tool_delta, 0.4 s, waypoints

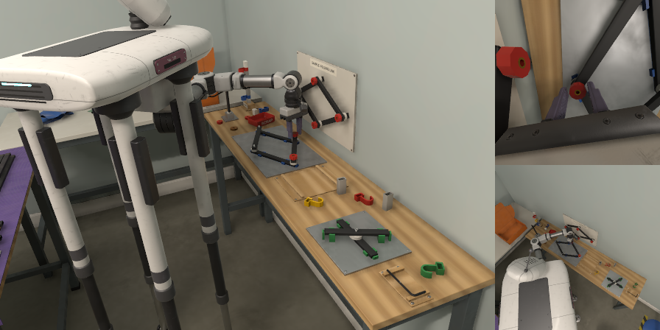R 139 671 1524, 1 100 -1, -82 0 -58, 37. Base. Camera 723, -4 47 88, 100 9 0

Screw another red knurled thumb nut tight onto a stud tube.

R500500499500500400500 B500500500
